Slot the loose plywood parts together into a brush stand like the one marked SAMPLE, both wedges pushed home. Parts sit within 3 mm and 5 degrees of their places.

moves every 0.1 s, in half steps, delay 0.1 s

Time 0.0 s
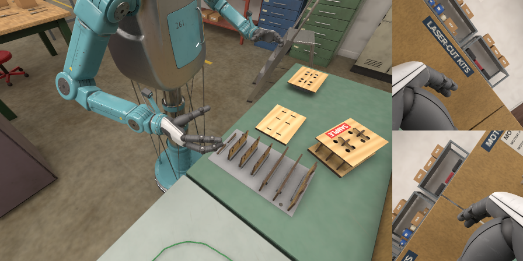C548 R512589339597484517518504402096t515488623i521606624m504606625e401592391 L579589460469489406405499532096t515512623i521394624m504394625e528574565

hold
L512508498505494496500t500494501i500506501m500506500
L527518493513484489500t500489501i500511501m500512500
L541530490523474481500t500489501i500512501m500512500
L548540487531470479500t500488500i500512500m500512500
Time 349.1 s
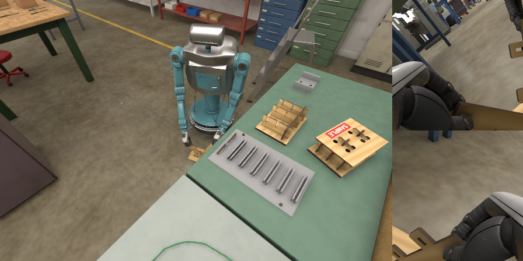C548 R484848524542591501462519409000t515539624i520554625m504555625e466743588 L538847523474594478546532583000t517462624i522446625m505448625e582743566

hold
L499502498502502499500
L498500492506502498500
L496498487506502498500
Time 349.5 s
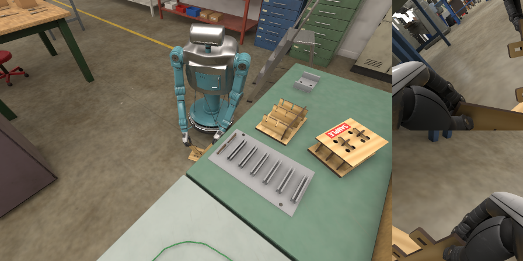C548 R484848524542591501462519409000t515539624i520554625m504555625e466743588 L538847524474594479546531583000t517462624i522446625m505448625e582743566

L499498488506502498500
L497498488506502498500
L497498488506502498500
L496498487506502498500
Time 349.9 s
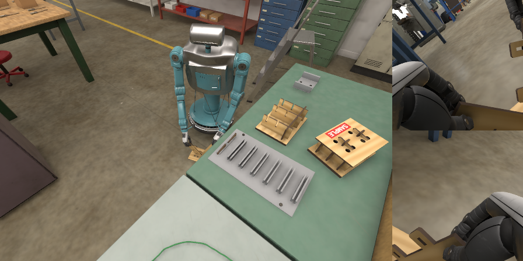C548 R484848524542591501462519409000t515539624i520554625m504555625e466743588 L538847521475595483548528583000t517462624i522446625m505448625e584743566

L496498487506502498500
L495498489506502498500
L495500489505502496500
L494500487505500496500
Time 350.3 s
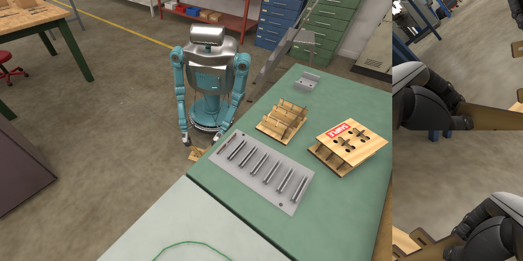C548 R484848524542591501462519409000t515539624i520554625m504555625e466743588 L537847519476596488549523584000t517462624i522446625m505448625e586743565

L494498487506500498500
L495498489506500498500
L497500488506500498500
L495500489506500498500
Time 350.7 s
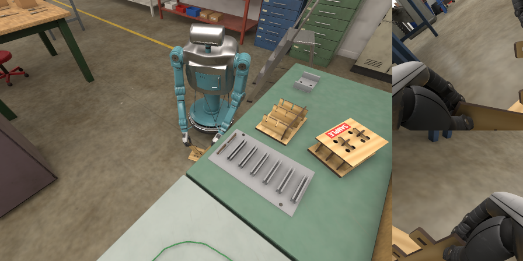C548 R484848524542591501462519409000t515539624i520554625m504555625e466743588 L536847517478597491550519584000t517462624i522446625m505448625e586743564

L495500489505500496500
L495500489505500496500t501481493
L494500487506500498500
L495500491504500499500
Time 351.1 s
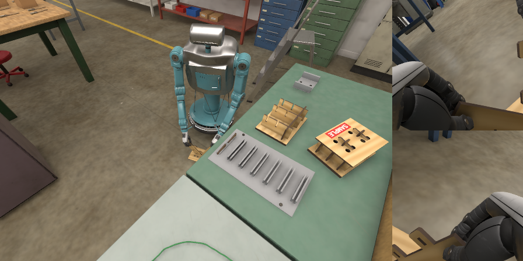C548 R484848524542591501462519409000t515539624i520554625m504555625e466743588 L535847514480598496550514585000t517462624i522446625m505448625e585743563

L499502496
L500502500502500499500
L500502500
L500502500
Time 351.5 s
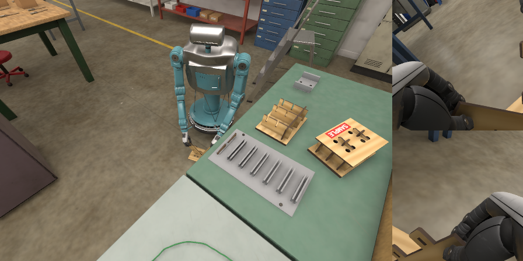C548 R484848524542591501462519409000t515539624i520554625m504555625e466743588 L534847513481598498550512586000t517462624i522446625m505448625e585743561

L500504500
L500500500
hold
hold
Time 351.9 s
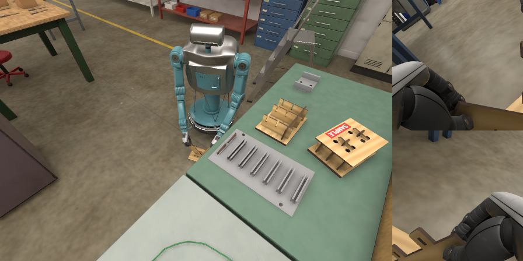C548 R484848524542591501462519409000t515539624i520554625m504555625e466743588 L534847513481598498550511586000t516462624i522446625m505448625e585743561

hold
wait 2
R499500498502500499500
R499500496504500499500
R496502495506500498500
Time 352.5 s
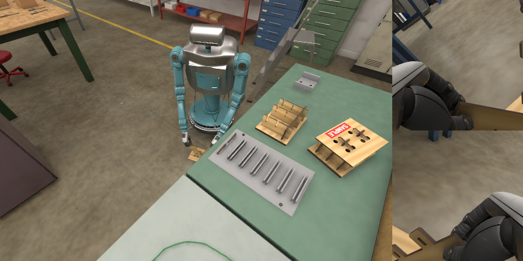C548 R484848524543590502462519409000t515539624i520554625m504555625e466743588 L534847513481598498550511586000t516462624i522446625m505448625e585743561

R496502495507500496500
R496502495507500496500
R498500494508500498500
R498500494508500498500
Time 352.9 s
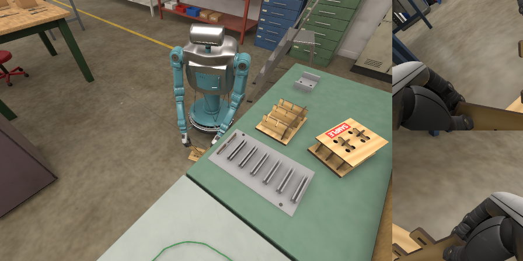C548 R483849523545589506463525410001t515539624i520554625m504555625e464743585 L534847513481598498550511586000t516462624i522446625m505448625e585743561

R498502492507500496500
R496502493507500496500
R496502495508500498500
R498500494508500498500
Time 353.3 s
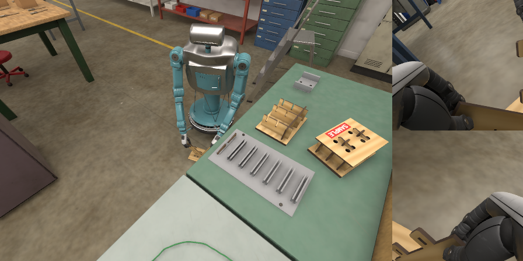C548 R483849522547588510463530412001t515539624i520554625m504555625e463742581 L534847513481598498550511586000t516462624i522446625m505448625e585743561

R498500492507500496500
R498502494507500496500
R497502497506500498500
R499500498504500499500
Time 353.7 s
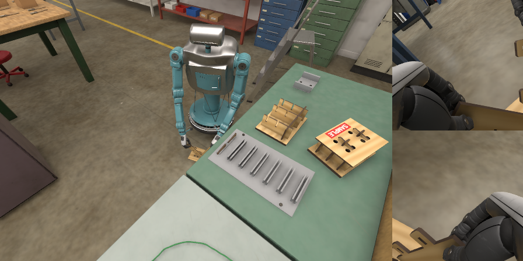C548 R483849521549586514464535413001t515539624i520554625m504555625e462742577 L534847513481598498550511586000t516462624i522446625m505448625e585743561

hold
hold
R499500496502500499500
R498502494504500499500
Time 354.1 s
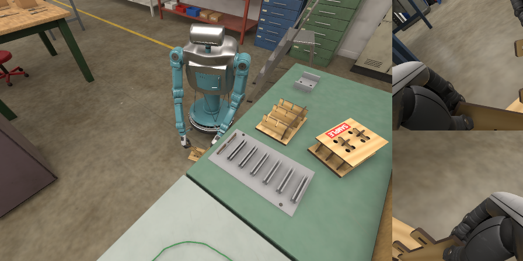C548 R483849520549586516464536414001t515539624i520554625m504555625e462741576 L534847513481598498550511586000t516462624i522446625m505448625e585743561

R498502494506500498500
R496502495506500498500
R496502495
R496500493503500497500
